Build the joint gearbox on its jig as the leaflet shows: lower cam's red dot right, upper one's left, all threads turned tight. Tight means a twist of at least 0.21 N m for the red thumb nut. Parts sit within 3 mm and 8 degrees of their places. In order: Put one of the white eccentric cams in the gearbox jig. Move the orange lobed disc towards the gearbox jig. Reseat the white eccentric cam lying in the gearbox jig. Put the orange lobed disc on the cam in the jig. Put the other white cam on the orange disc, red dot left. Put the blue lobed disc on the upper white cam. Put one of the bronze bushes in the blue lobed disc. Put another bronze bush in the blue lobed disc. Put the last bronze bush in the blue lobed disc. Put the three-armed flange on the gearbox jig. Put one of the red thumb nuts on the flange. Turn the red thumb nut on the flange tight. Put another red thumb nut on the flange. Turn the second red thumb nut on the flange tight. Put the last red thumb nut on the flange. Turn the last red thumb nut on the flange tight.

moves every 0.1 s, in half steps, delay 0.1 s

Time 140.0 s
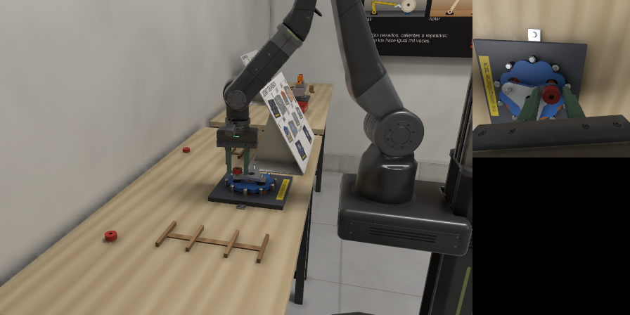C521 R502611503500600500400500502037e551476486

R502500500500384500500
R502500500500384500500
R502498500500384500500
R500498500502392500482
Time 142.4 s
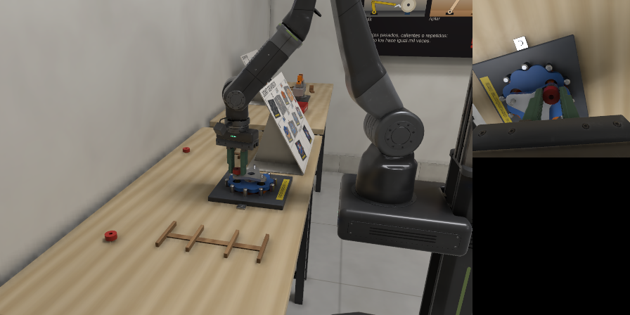C521 R502611503501600500415500552026e551476486

R502500502500612502500
R502500502500612502500
R502500502500610502500
R502500502500610502500
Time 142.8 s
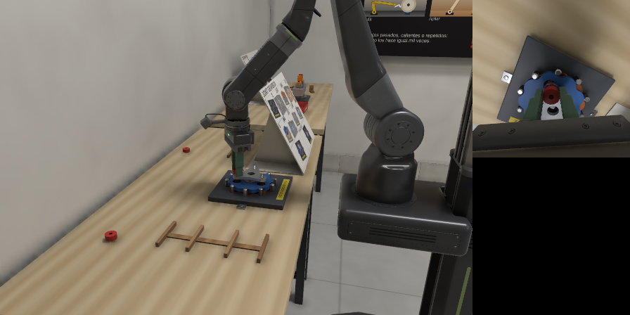C521 R502611503501600500482500598026e551476486

R502500502500612502500
R502500502500612502500
R502500502500610502500
R502500502500610500500
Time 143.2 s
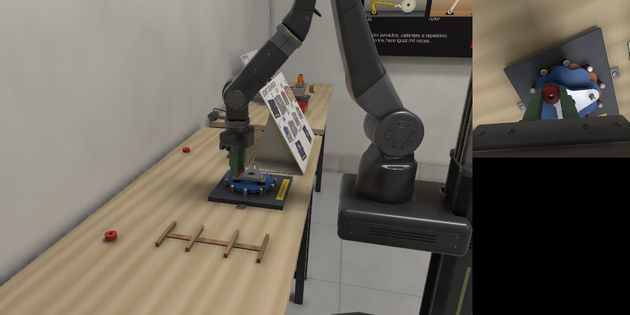C521 R502611503500600500562500579026e551476486

R502500502500612500500
R502500502502612502500
R502500502500610500500
R502500502500610500500
